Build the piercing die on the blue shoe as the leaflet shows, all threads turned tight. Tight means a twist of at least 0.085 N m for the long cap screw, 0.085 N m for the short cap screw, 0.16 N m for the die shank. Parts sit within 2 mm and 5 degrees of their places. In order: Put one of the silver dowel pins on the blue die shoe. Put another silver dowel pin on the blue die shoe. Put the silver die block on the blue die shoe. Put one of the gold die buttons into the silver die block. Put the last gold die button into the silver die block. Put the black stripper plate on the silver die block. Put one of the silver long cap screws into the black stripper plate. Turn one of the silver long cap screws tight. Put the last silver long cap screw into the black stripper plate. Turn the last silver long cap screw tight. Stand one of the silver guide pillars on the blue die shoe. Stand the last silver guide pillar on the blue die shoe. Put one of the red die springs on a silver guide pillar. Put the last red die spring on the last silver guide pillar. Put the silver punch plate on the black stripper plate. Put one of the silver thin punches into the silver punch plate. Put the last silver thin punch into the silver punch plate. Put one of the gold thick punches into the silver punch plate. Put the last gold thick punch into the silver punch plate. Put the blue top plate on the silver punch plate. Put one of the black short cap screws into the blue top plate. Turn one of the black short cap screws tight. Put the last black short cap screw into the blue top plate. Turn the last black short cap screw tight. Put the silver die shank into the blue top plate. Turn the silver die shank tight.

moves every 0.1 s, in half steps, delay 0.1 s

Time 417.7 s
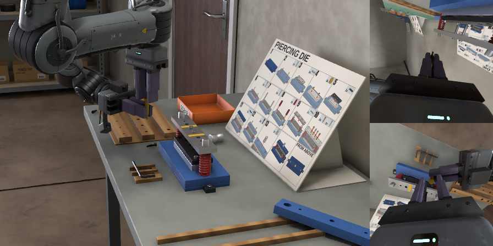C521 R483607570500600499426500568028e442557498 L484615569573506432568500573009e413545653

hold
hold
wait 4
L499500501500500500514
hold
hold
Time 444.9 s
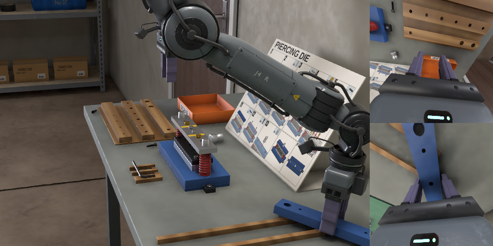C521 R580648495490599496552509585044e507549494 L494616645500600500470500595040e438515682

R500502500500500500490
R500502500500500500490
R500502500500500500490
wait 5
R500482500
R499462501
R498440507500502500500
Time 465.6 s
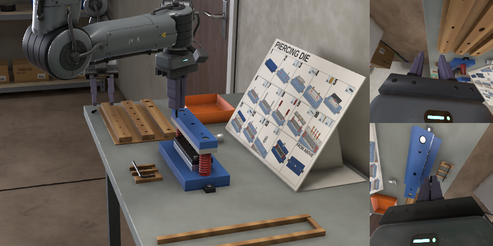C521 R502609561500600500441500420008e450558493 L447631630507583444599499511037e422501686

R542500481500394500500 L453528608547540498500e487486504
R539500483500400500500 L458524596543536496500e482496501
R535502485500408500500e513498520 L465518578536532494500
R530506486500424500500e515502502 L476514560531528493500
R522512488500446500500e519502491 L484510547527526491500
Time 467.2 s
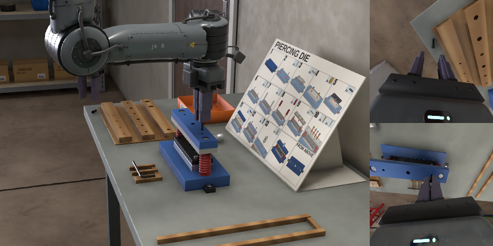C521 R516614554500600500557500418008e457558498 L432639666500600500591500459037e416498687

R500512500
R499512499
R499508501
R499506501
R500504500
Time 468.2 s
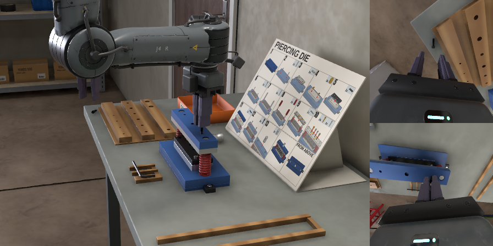C521 R516617554500600500557500418008e460558495 L432639666500600500591500459037e416498687

R500504500
R500506500
R500508500
R500510500
R500510500
R500508500
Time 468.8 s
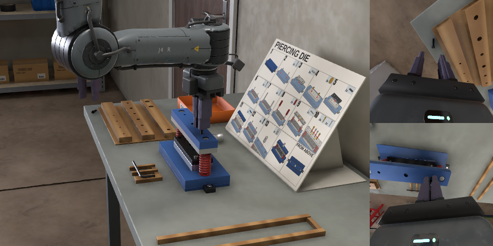C521 R516619554500600500557500418008e462558494 L432639666500600500591500459037e416498687

R500508500
R500508500
hold
R501502501
hold
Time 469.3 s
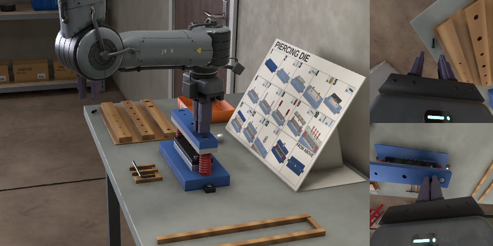C521 R516621554500600500557500418008e464558492 L432639666500600500591500459037e416498687

hold
R501502501500546500500
R501502501500594500500
R500502500500612500500
R500502500500612500500
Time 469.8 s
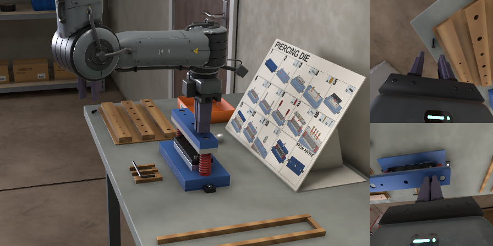C521 R516621554500600500526500403008e462558491 L432639666500600500591500459037e416498687

R500502500500612500500
R500502500500612500500
R500502500500614500500
R500502500499612499500
R500502500499612499500
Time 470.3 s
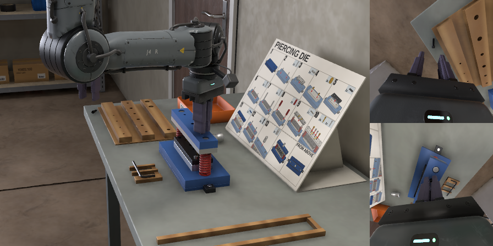C521 R516621554499600500429500430008e458558488 L432639666500600500591500459037e416498687

R500502500500614500500
R500502500500612500500
R500502500500612500500
R500502500500612500500
R500502500500612500500
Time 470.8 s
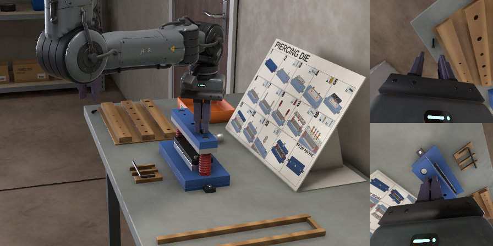C521 R516621554500600500404500528008e457558486 L432639666500600500591500459037e416498687

R500502500500612500500
R499502501500612500500
R499502501500612500500
R499502501500612500500
R499502501500614500500
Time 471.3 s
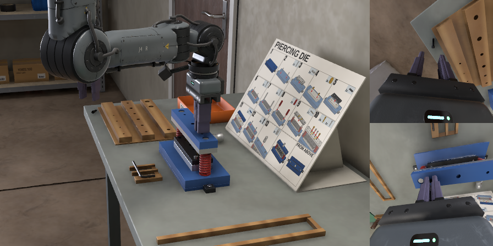C521 R516621554500600500477500597008e459558487 L432639666500600500591500459037e416498687

R499502501500612500500
R499502501500612500500
R499502501500612500500e511498533
R499502501500612500500
R499502501500612500500e503498521
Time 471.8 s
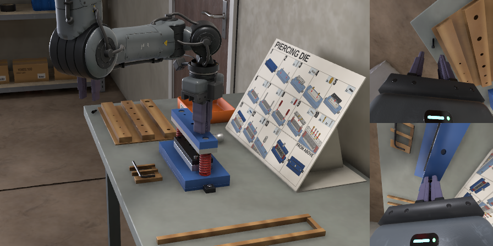C521 R516621554500600500574500567008e462558492 L432639666500600500591500459037e416498687

R499502501500612500500e497500508
R499502501500612500500e497500503
R499502501500612500500e497502503
R499502501500612500500e496502504
R499502501500610500500e496500504
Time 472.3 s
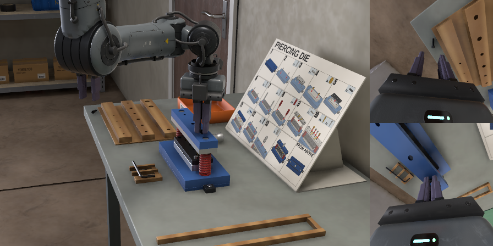C521 R516621554500600500595500468008e463558495 L432639666500600500591500459037e416498687

R499502501500604500510e496500504
R499502501500566500500
hold
hold
hold
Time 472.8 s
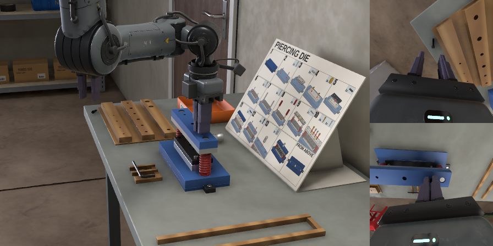C521 R516621554500600500551500414010e463558496 L432639666500600500591500459037e416498687

hold
R500500500500492500500
R500500500500452500500
R500500500500410500500
R501498499500390500500
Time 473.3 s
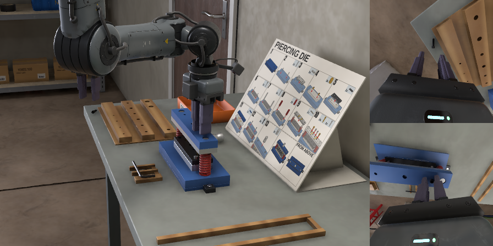C521 R516621555500600500564500423018e462558495 L432639666500600500591500459037e416498687

R503498500501386501500
R500500500501388501500
R499500501501388499500
R500498500501388499500
R501498499500388500500
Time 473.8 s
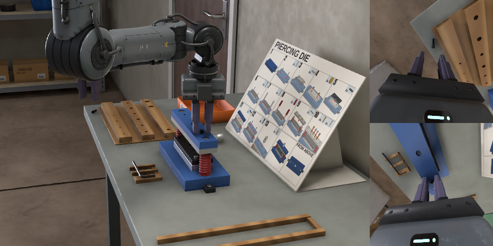C521 R516621555500600500596500529018e459558488 L432639666500600500591500459037e416498687

R500500500501388501500
R500500500501388501500
R500500500500388500500
R500500500500388500500
R500500500500388500500
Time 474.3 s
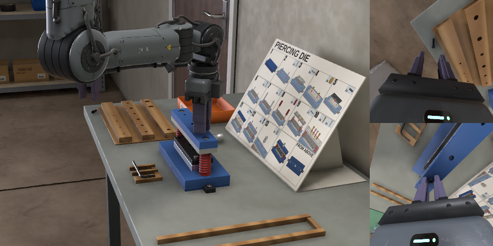C521 R516621555500600500530500595018e458558486 L432639666500600500591500459037e416498687

R500500500501388501500
R500500500501386501500
R500500500500386500500
R500500500500388500500
R500500500500388500500
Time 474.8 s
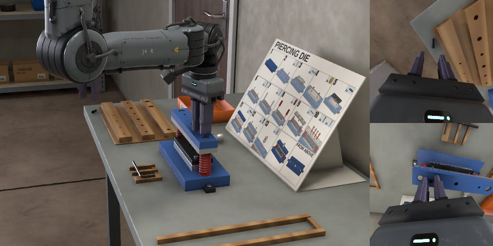C521 R516621554500600500423500564018e458558487 L432639666500600500591500459037e416498687

R501500501500388500500
R500500500500388500500e518500519
R500500500500388500500
R500500500500388500500
R500500500499388501500
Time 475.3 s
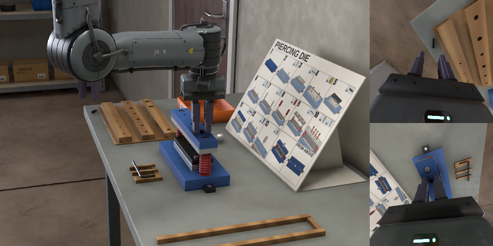C521 R516621554501600501404501473018e462558489 L432639666500600500591500459037e416498687

R500500500499388501500
R500500500500386500500e509498510
R500500500500386500500e498500504
R497502500499388501500e497500503
R499500501500388500500e501498501
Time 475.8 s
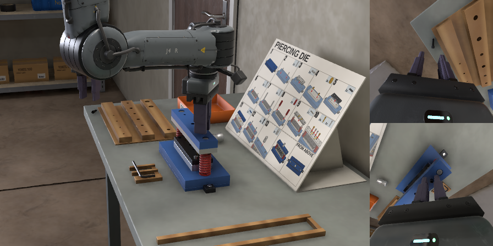C521 R516621554500600500479500402018e465558492 L432639666500600500591500459037e416498687

R500500500500386500500e501500499
R501500499500386500500e500500500
R500500500500388500500e499500499
R499502501500396500482e501500499
R500502500500434500500
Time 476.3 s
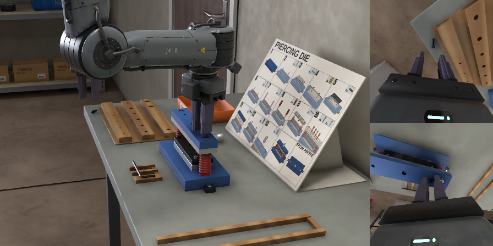C521 R516621554500600500582500442018e466558493 L432639666500600500591500459037e416498687

R500500500500476500500
hold
hold
hold
hold
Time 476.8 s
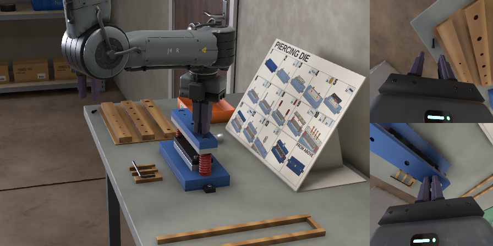C521 R516621554500600500591500459009e466558493 L432639666500600500591500459037e416498687

hold
R500500500500548500500
R500500500500596500500
R500500500500612500500
R499500501500612500500
R499500501500614500500
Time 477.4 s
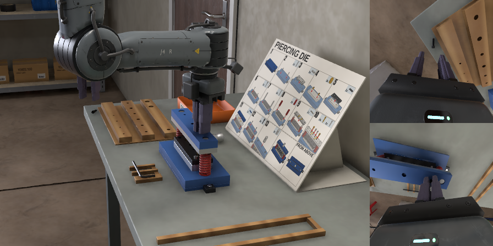C521 R516621554500600500555500417009e462558491 L432639666500600500591500459037e416498687

R499500501500614500500
R499500501500614500500
R499500501500614500500
R499500501500614500500
R499500501500614500500
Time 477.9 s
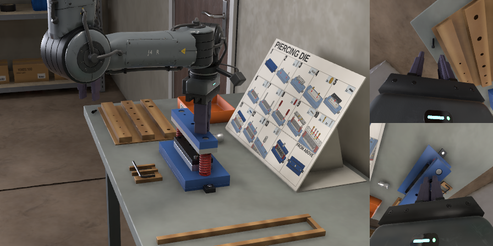C521 R516621554500600500453500412009e458559488 L432639666500600500591500459037e416498687

R499500501500614500500
R500500503500614500500
R500500503500612500500
R500500503500612500500
R500500503500614500500
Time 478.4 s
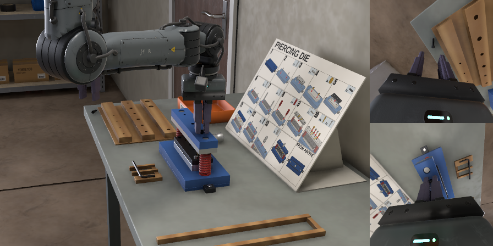C521 R516621554500600500400500500009e457559486 L432639666500600500591500459037e416498687

R500500503500614500500
R500500503500614500500
R500500503500614500500e512500516
R501500501500614500500
R501500501500614500500
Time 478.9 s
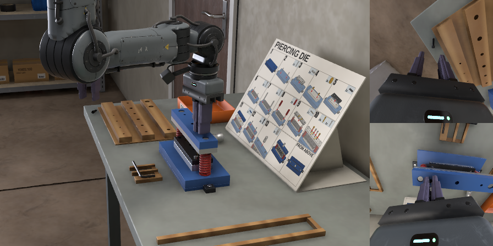C521 R516621554500600500453500588009e459559488 L432639666500600500591500459037e416498687

R501500501500614500500
R501500501500614500500
R501502501500614500500
R501502501500614500500
R500502500499614499500e504498516
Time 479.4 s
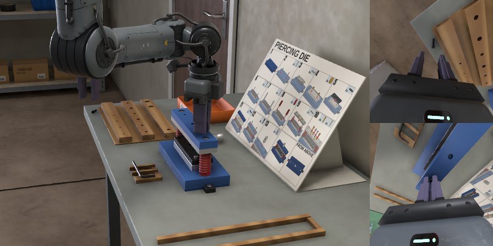C521 R516621554500600500555500583009e462558493 L432639666500600500591500459037e416498687

R500502500499612499500e501498504
R500502500500612500500e500500503
R500502500500614500500e499500501
R500502500500614500500e497500500
R500502500500614500500e496500501
